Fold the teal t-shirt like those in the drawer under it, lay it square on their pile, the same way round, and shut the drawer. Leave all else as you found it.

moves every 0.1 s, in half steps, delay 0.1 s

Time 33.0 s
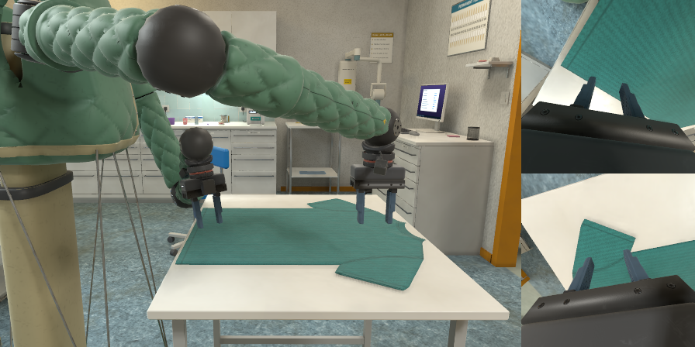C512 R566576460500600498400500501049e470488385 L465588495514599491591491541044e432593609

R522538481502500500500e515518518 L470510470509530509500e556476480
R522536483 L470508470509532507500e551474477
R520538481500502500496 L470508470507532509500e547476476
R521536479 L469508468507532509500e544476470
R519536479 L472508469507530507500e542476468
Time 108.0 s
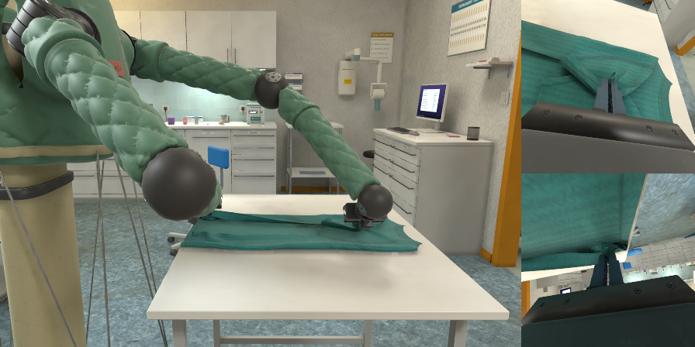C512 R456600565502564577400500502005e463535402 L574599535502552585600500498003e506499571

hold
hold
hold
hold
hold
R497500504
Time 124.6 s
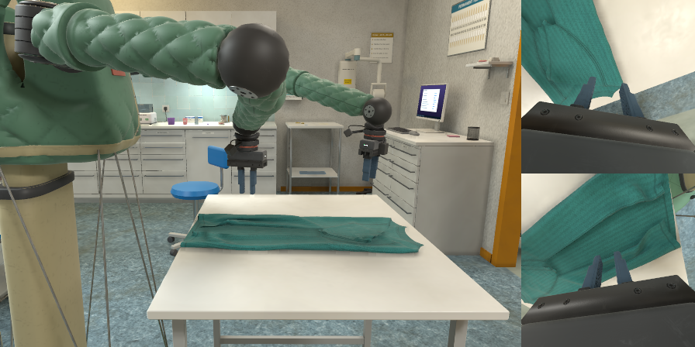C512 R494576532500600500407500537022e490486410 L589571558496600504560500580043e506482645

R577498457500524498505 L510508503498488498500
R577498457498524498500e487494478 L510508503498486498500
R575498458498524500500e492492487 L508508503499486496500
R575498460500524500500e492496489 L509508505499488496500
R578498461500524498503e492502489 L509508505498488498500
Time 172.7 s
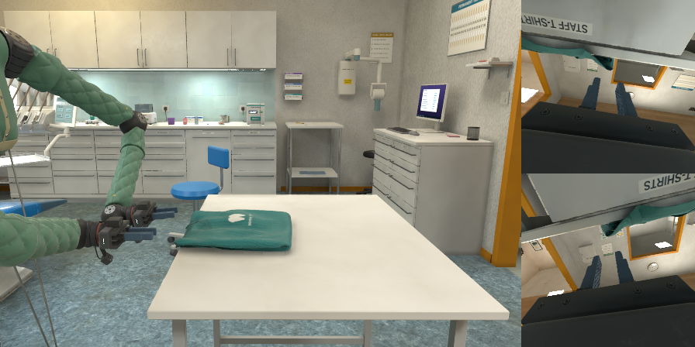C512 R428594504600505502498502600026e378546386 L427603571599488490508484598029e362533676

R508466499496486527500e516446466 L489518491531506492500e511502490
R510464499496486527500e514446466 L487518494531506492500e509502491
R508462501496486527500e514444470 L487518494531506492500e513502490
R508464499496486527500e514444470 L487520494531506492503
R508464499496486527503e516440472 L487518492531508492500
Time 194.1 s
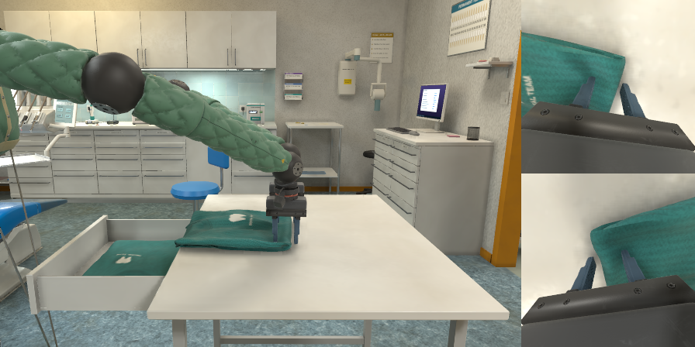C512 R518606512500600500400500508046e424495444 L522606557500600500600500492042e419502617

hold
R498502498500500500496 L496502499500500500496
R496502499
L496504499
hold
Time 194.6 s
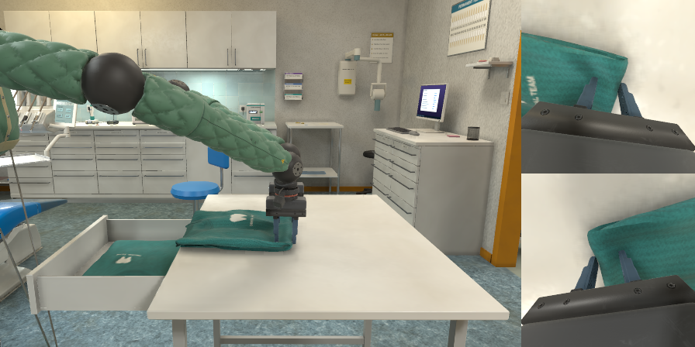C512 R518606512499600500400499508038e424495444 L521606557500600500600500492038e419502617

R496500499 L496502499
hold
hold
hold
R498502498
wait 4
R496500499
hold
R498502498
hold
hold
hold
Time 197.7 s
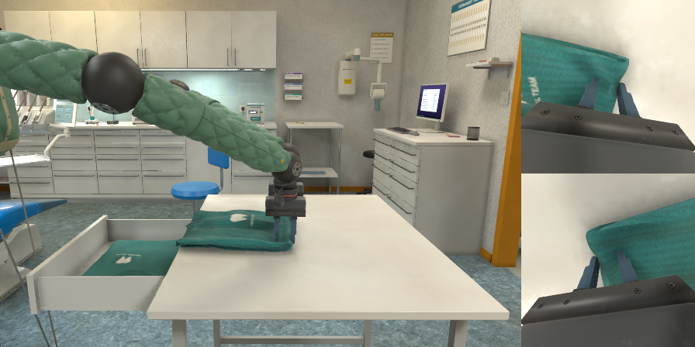C512 R517606512500600499400500508033e424495444 L521606557500600500600500492033e419502617

hold
R496502499500500498496 L496504501502498500496
hold
R496502497502500498495 L496502499500500500494
L494502499
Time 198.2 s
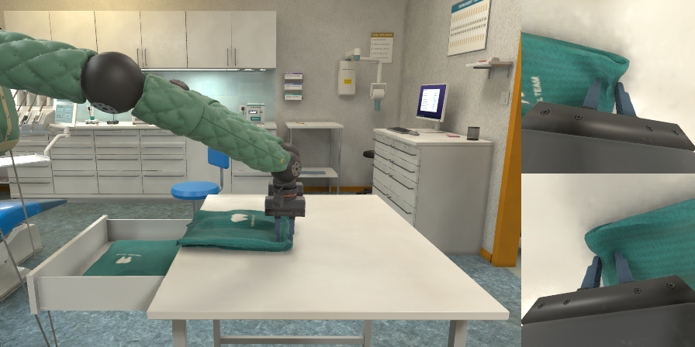C512 R517606512500600500400500507021e424495443 L521606557500600500600500493020e419502617

R496502499500500500495 L494504501500500498496
R494502499
R494502499500500500494 L494502501500500500494
L494504499
R494502499500500500496 L494504499502500500496
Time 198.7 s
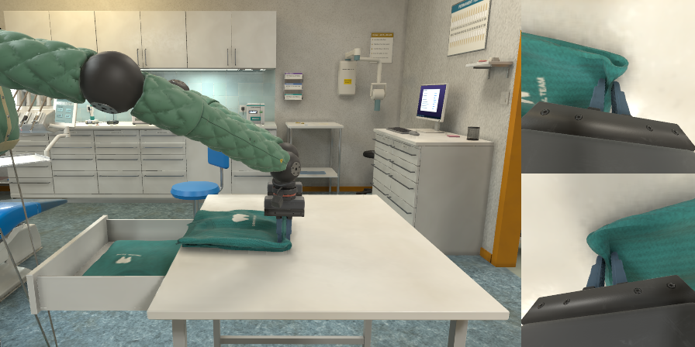C512 R516606512500600500400500508013e424495443 L520606557500600500600500493013e419502618

hold
R494502499500500498496 L494502499500500500497
L492502499
R494502499 L492504501
R494502497
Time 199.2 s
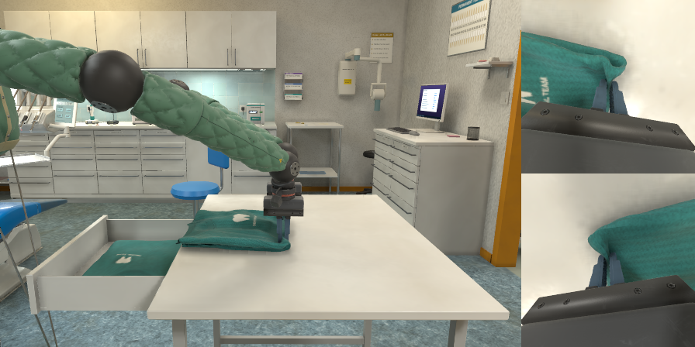C512 R516606512500600500400500508007e424494442 L520606557501600500600499493007e418502619

R494502497 L494502501
hold
hold
L496504501
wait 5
R496504499
L494502501
R496502497
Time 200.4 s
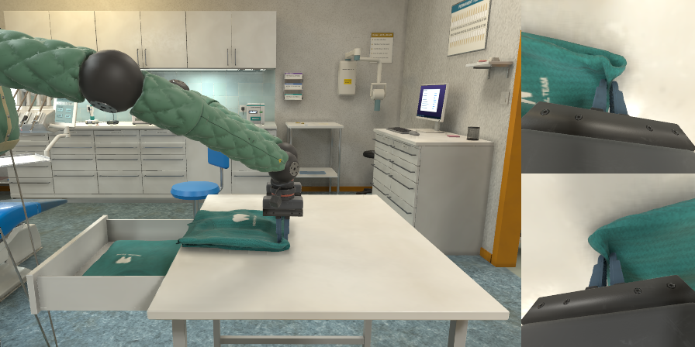C512 R516606512500600500400500508007e424494442 L519606557500600500600500493007e418502619

L496504501
hold
hold
hold
hold
L496502501
hold
hold
L496504501
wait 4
L496502501
hold
R496504497 L496504501
hold
hold
R496502499 L496502501
hold
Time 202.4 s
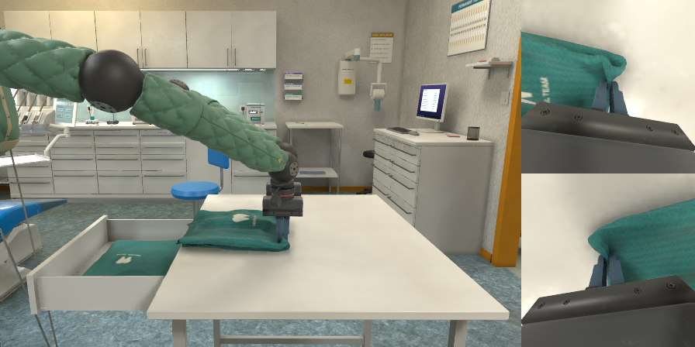C512 R516606512500600500400500508007e424494441 L519606557500600500600500493007e418502619

L496504501
hold
hold
R496504497
hold
L496502501
R496502497
L496504501
hold
hold
hold
L496502501
hold
L496504501
hold
hold
hold
L496502501
hold
L496504501
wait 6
R492486497 L492486501
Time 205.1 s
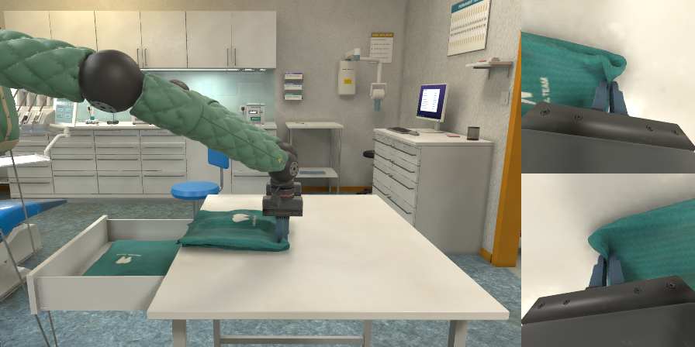C512 R515606512500600500400500508007e424494441 L519606557500600500600500493007e418502619

R488466498 L488466502
R484444498500498500500 L482444500
R480426499e503468492 L480426499
R476418499 L478418499
R476420499 L476420499e503468508
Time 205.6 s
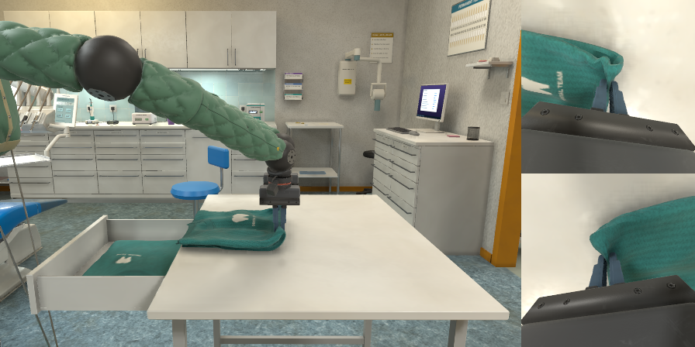C512 R512594512501600500400501507007e424483433 L516594557501600500600499493007e417494628

R474424499500500502500 L474424499e503468508
R474424499 L472424500e501472510
R472428500 L470428500e498478512
R467428498 L468428500e499476510
R466430499 L466430501
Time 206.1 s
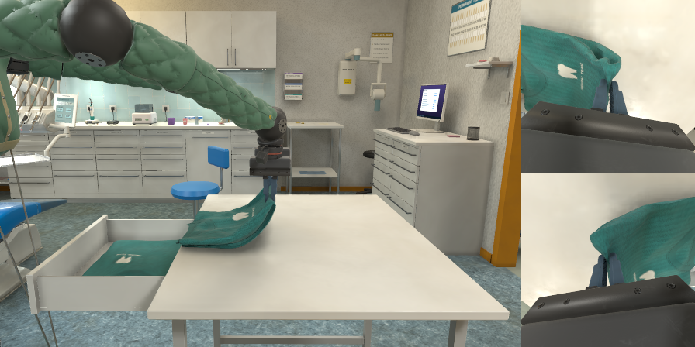C512 R505574512500600500400500507007e423469424 L509574557501600500600499493007e414482638

R464428499 L464426499
R462430499e497474490 L462430499
R462430501e497466496 L462432499
R462430499 L460432499
R460432499 L460430499
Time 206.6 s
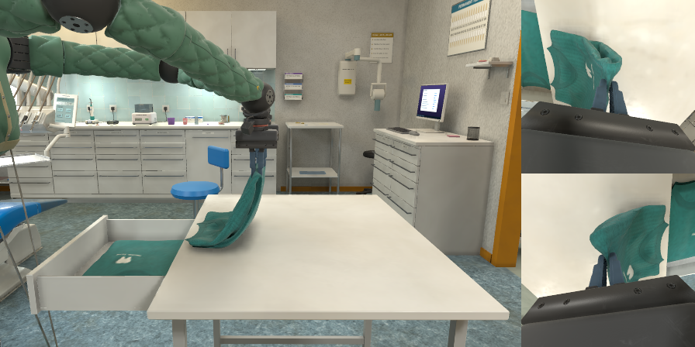C512 R495555513500600500400500507007e420456416 L499555558501600500600499493007e410473647

R460432499 L458432500e497472508
R460434499500498500500 L455434498500498502500
R458436500500496500500e493474491 L451434498
R455438498e493472493 L449436499500496500500
R453438498500496502500e493476493 L449438499502496500500
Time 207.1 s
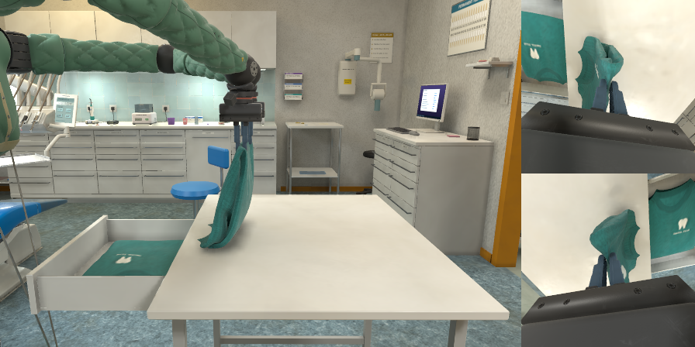C512 R485538513500600500400500505007e416445410 L487538558500600500600500494007e405464655

R451440498500496502500 L447440499500496502500
R453442496500496500500 L445444495500496502500
R457448494500496500500 L443448494500496500500
R456454490500494500500 L437452484500496500500e495482505
R458462487500494500500 L435462480500494502500
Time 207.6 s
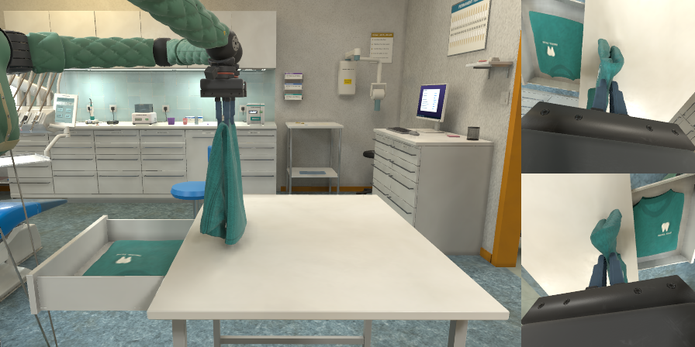C512 R472523512500600500400500501007e412437403 L473523557501600500600499498007e400457661

R464470485500486502500e492492489 L438470476500484502500
R470478484500476502500 L442478473500474500500
R471480482500470500500 L442482471500472500500
R471484480500470500500 L437486468500472500500
R471488478500472500500 L435488464500470500500e510490485
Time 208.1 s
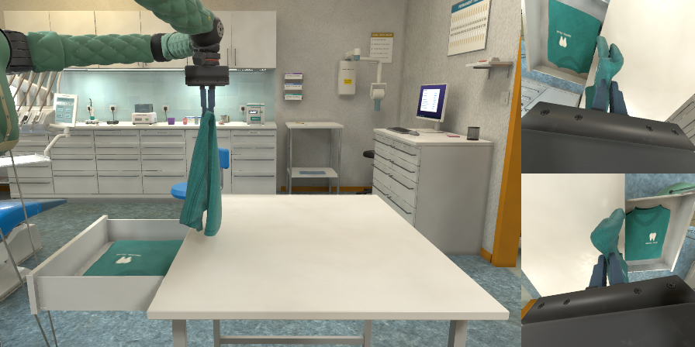C512 R464516508500600500402500482007e408434396 L456517550500600500599500517007e398454663

R471490476500472500500 L432488461500470500500
R470492474500470502500 L430490459500472502500
R472492473500470502500e494508485 L430492461500472502500
R472494475500472500500 L434492460500472500500
R472492475500472500500 L434494458500472500500
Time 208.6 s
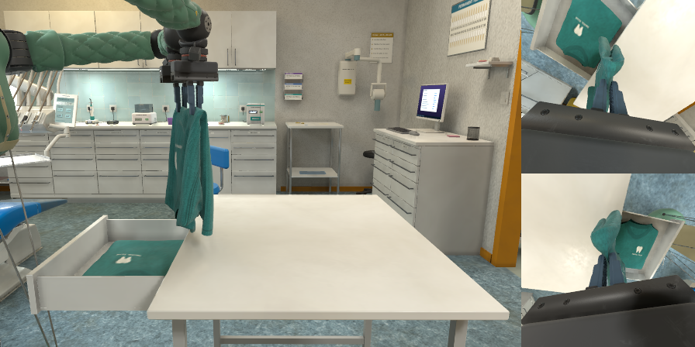C512 R457515502500600500410500456007e403434388 L438515540500600501590499544007e400451659

R471494476500472500500 L436496456500472500500
R472494475500472500500 L437494454500472500500e524494465
R472496475500472500500 L437496452500472502500e525494462
R472498473500472500500 L439498450500472502500e528496456
R470500474500472500500 L440500447500472500500e530498452
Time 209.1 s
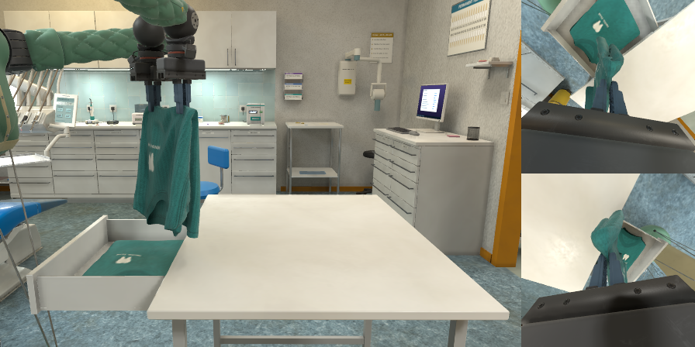C512 R450514495500600500425500434007e399436381 L422515528500600501575499566007e406448650

R471500476500472500500 L442500445500470500500e531498447
R469500478500472500500 L444500443500470500500e532498441
R471500476500472500500 L448500442498472500500e530498439
R471502476500472500500 L448504442498474500500
R473502477500472500500 L452504442500474500500
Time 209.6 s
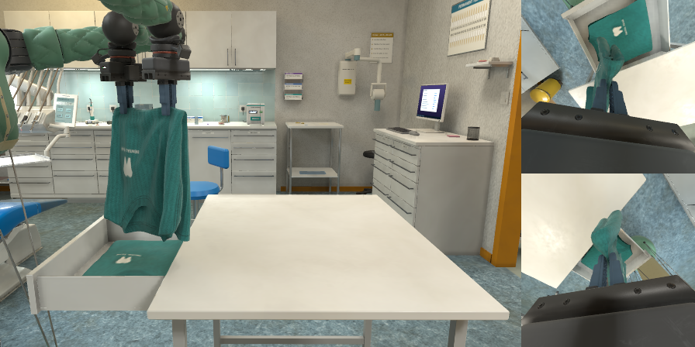C512 R442515488500600500445500416007e393438373 L407516512500600501555499584007e414445634

R473502477500472500500 L452502442500472500500
R471504478500472500500e485510480 L452504442500472500500
R471504480500474500500 L454504444500472500500
R471504480498472500500 L454504444498472500500
R475504481498470500500 L457504449498472500500e518502437
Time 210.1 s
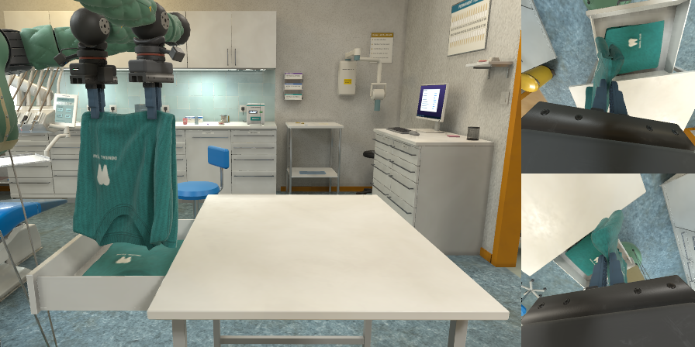C512 R435517481500600500469500405007e388440366 L395517495500600501531499595007e422444614

R478504483500472500500 L462506455500472500500e514498438
R477508481500476500500 L463508452500474500500
R477512479500480500500 L463512450498480500500
R478520475500486500500 L467522448498486500500
R482530472500490500500e485522482 L473532449500490500500
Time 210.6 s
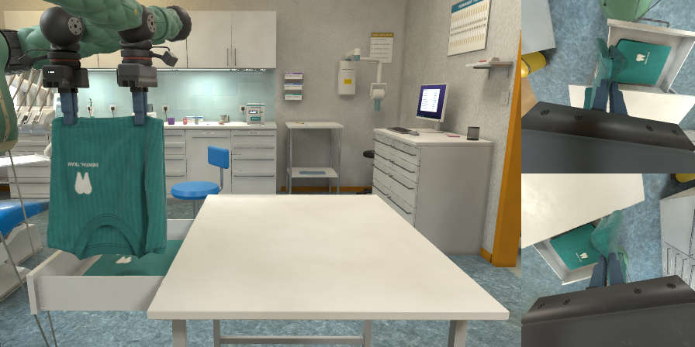C512 R429520475500600500491500400007e382444359 L385521481500600501510499600007e425444595

R487532476500492500500e488522483 L480532456500492500500
R492524483500494500500e492518489 L488526471500494500500
R495512495 L494514489
R496500503498498500500 L498500500
hold
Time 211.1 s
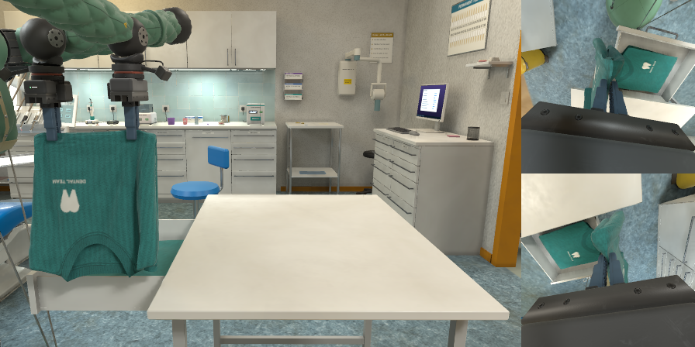C512 R427527470500600500496500400007e380446357 L382528472500600501504499600007e427447586

hold
hold
hold
hold
R499496504
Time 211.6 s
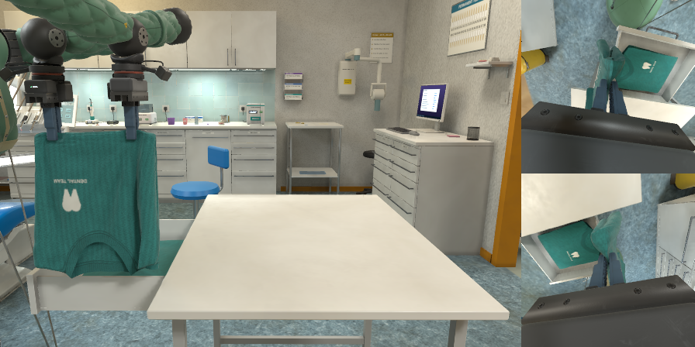C512 R427527470500600500497500400007e380446356 L382528472500600501504499600007e427447586

hold
hold
hold
hold
hold
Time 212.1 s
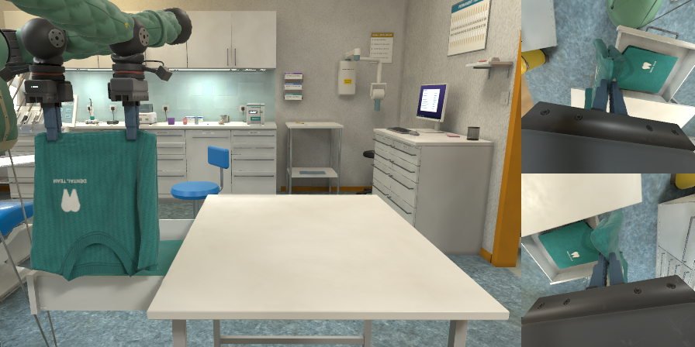C512 R427527470499600499497499400007e380446357 L382528473500600501504499600007e427447586

hold
hold
hold
hold
hold
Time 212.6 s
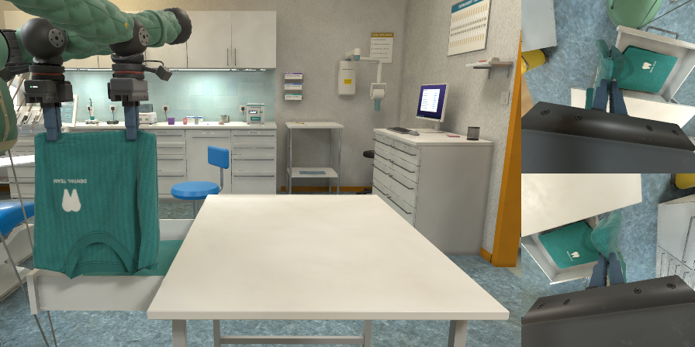C512 R427527470500600500497500400007e380446357 L382528472500600501504499600007e427447586

hold
hold
hold
hold
hold
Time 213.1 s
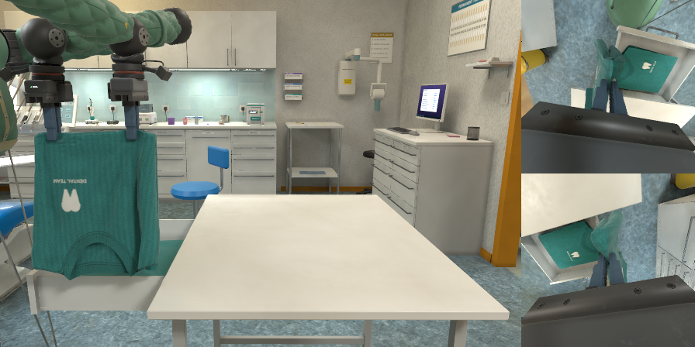C512 R427527470500600500497500400007e380446357 L382528472500600501504499600007e427447586

hold
hold
hold
hold
hold
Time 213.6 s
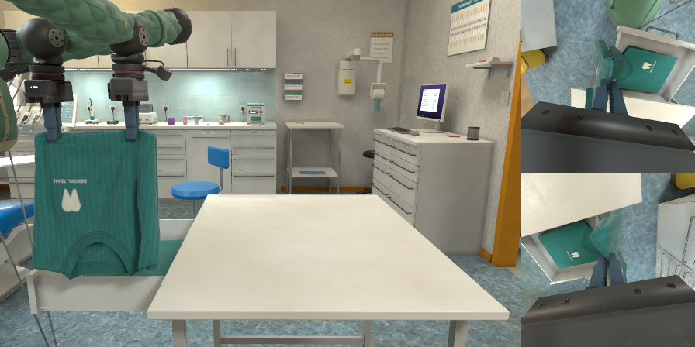C512 R427527470500600500497499400007e380446357 L382528472500600501504499600007e427447586

hold
R497508504 L497508504498498500500
R497520506 L497520506
R497534510502498500500 L499532508
R498542514502498498500 L499542510500498498500
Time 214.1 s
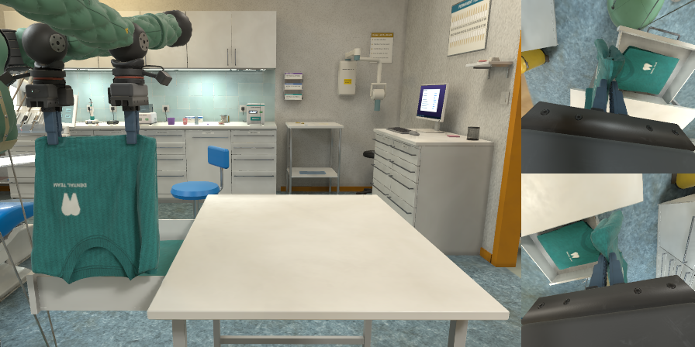C512 R427532471500600500497500400007e381449357 L382532473500600500504500600007e427450587

R497544523 L498542518
R498540531e532516526 L498538529498498500500
R497532541 L497530541
R498522549 L498524547e498514543
R499518551 L498520549
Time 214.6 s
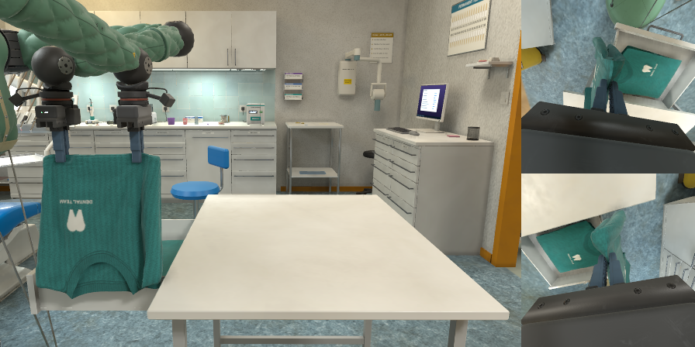C512 R427542480500600500497500400007e390453365 L382543481500600499502501600007e427456594

R499516551500498500500 L496518549
R499518551 L499518551
R499516551 L499516551
R499516551 L498516549500498500500
R499518553e536514546 L497518551
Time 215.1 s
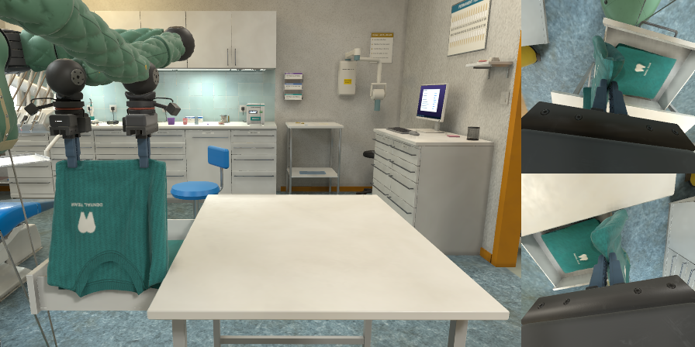C512 R427548493500600500498500400007e400456376 L382548494500600499502501600007e425459607

R499518553e537514548 L499520551e487514552
R499518551e534518544 L498520549e487512550
R498520549e532520544 L498522547e486514548
R498524547e530524544 L498526545e486518548
R500524546e531524548 L498524547
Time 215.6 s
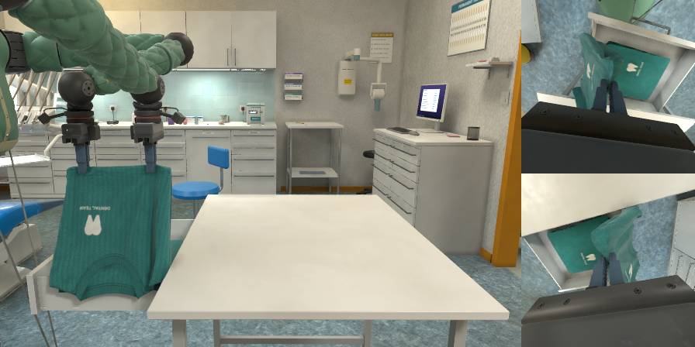C512 R428554506500600500498500400007e408459388 L383555507500600499502501600007e422462620

R498526547e528526547 L498526547
R498528547e526528545 L498528547
R498528545e524528543 L498528545
R500524544e525522549 L498526545
R498528545 L498530543
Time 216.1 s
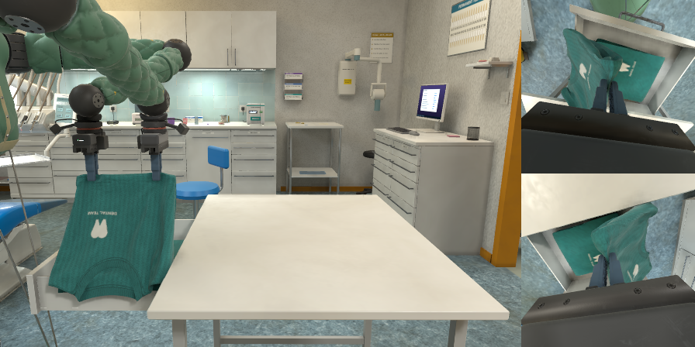C512 R428563518500600500498500400007e415464401 L383563520500600499502501600007e417466632

R498530543 L500530542
R498532543 L500532542
R500528542 L499530540
R499530540 L499530540
R499532538 L497532539
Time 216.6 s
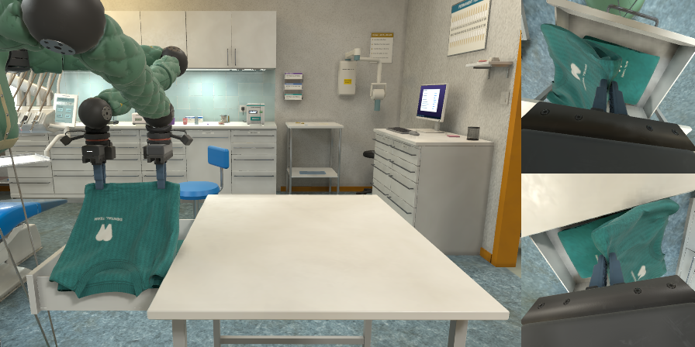C512 R428571530500600500498500400007e420471413 L383572531500600499502501600007e411471644

R499534536 L497534537
R499534536498498498500e515526550 L499536534498500498500e476516544
R499534534e515524554 L499536534496500499500e471516540
R499536534498500500500 L499536534e473520538
R498534533498500500500 L498536533498500500500e473520538
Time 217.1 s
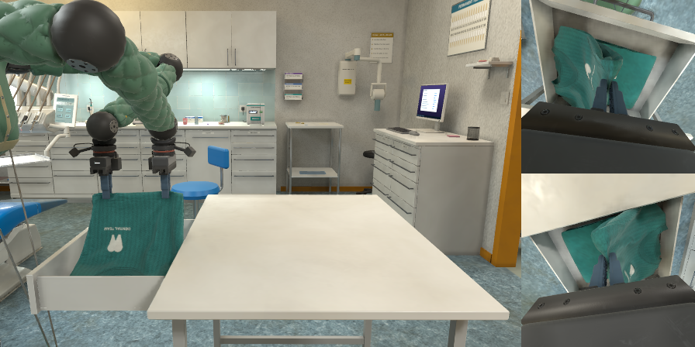C512 R428582541500600498498498400007e423478425 L383582542500600497502503600007e405477655

R498538533496500499500 L498538533498498500500e473518538
R500536532 L498536531498498500500e474516534
R498538533498500500500 L500538532498500500500e471520536
R500536530498500500500 L498538531496500501500e460534546
R498536531498500498500 L498536531e452546549
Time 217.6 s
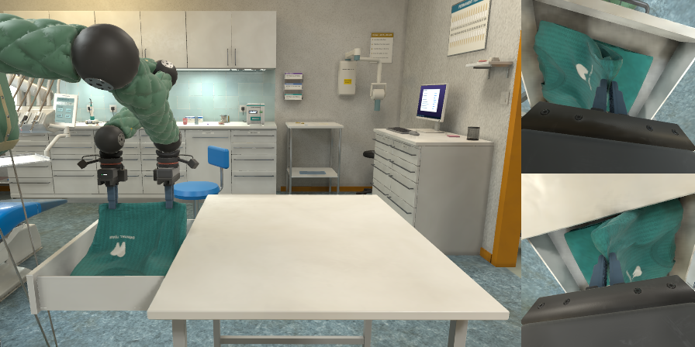C512 R429593550500600495498495400007e425485438 L383594551500600494501506600007e396484666

R496536531498498498500 L498536531498500498500
R498536531498498500500 L498540531
R500538532 L498540531e462532531
R500540530 L498540531e454540536
R498538531 L500540530e462532529
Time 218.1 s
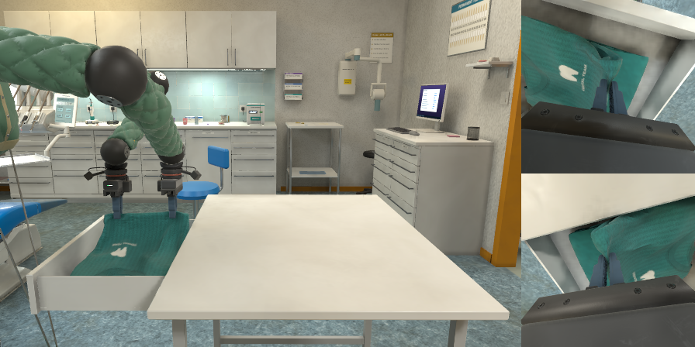C512 R429604559500600493499493400007e425494449 L383605560500600493502507600007e384494676

R498538529 L498540529e476516519
R498540531 L498540529500500500500e482510515
R500538528 L498540529e483508512
R500540528 L498540529e482512513
R500540530 L500540528e470524518
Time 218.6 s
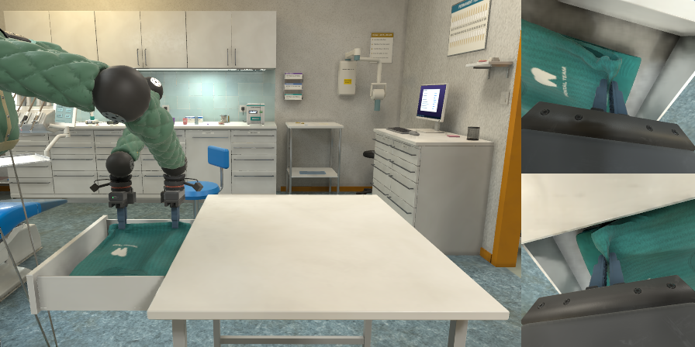C512 R429616568500600493499493400007e423502459 L384617569500600493502507600007e378498680

R498538529 L498538529e462530521
R497530525 L499532524e472522516
R500520516 L498520516
R499510506 L499510506
hold
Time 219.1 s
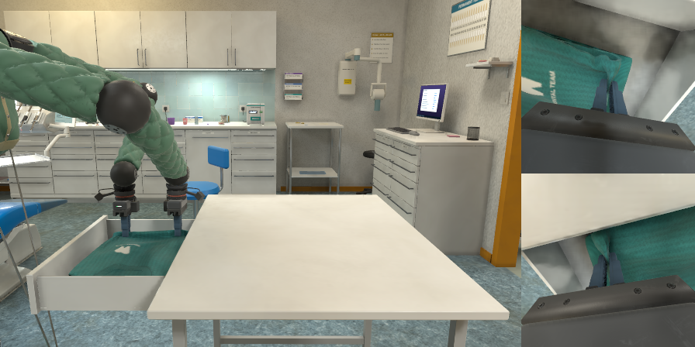C512 R429624573500600493499493400007e421508466 L384625574500600493502507600007e372503683

hold
hold
hold
hold
hold
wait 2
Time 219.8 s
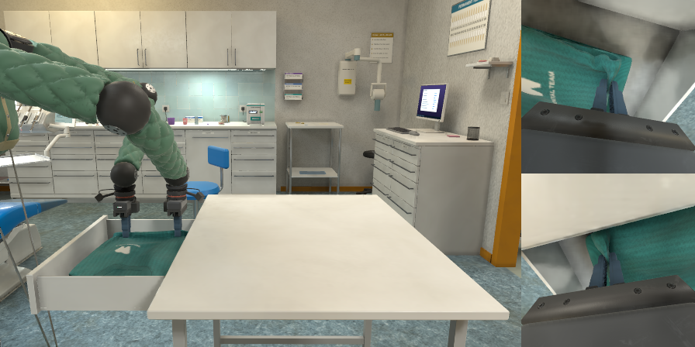C512 R429624573500600493499493400007e421508466 L384625574500600493501507600007e371503683

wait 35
R498498500 L498498500
R499500504 L499500504
R499502506 L499502508
R499504508502500500500 L499504508502500500500
R499506508 L499504508
R499506508 L499504508502500500500
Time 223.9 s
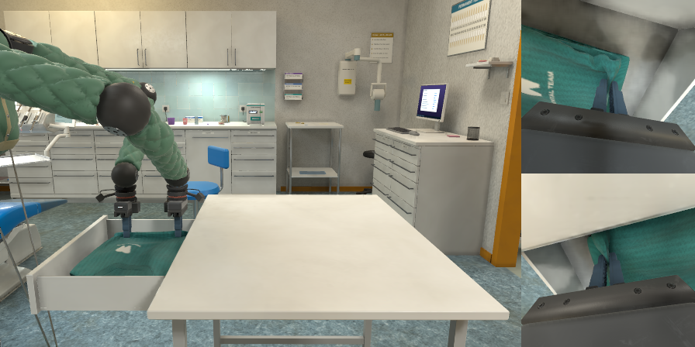C512 R429625575500600494498494400007e421510467 L384626576500600493501507600007e370503684

R499504508502500500500 L499502508
R497504506 L499502506502500500500
hold
hold
hold
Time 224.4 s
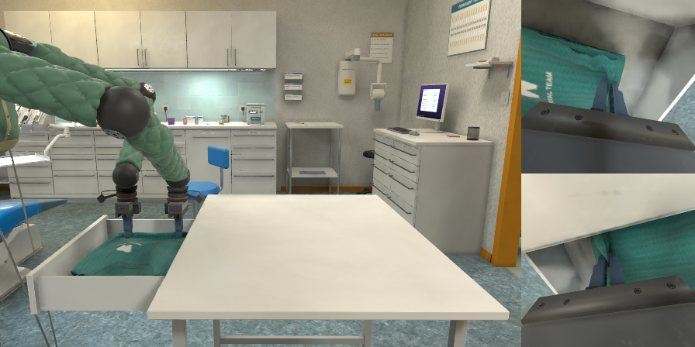C512 R429627577500600494498494400007e420511469 L384627578500600494501506600007e370503685

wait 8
R500496498502498500500 L496496501504498501500
R500494498502498500513 L496492501504498501513
R498494498
hold
hold
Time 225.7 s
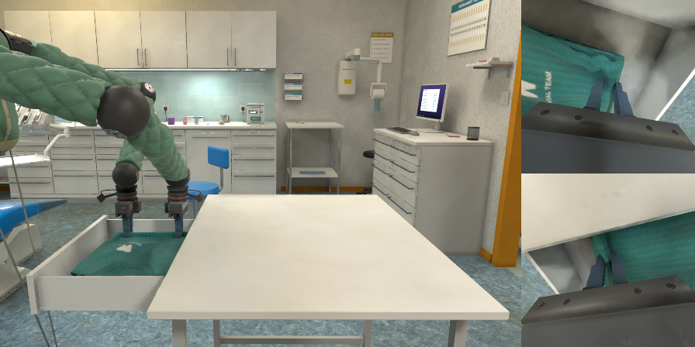C512 R429626577500600495499495400020e420510468 L384626578499600495500505600020e370503685

hold
hold
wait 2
R499496496
hold
hold
